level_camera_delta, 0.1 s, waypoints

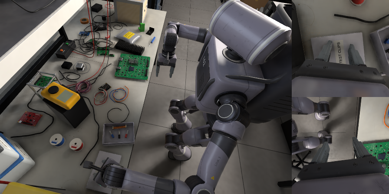R 152 634 603, -1 98 -20, -100 0 3, 70. L -151 747 107, -43 87 23, 47 0 88, 50. Camera 1536, 6 82 56, 100 -7 0

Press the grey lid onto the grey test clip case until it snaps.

R500500499 L500504500500500500500
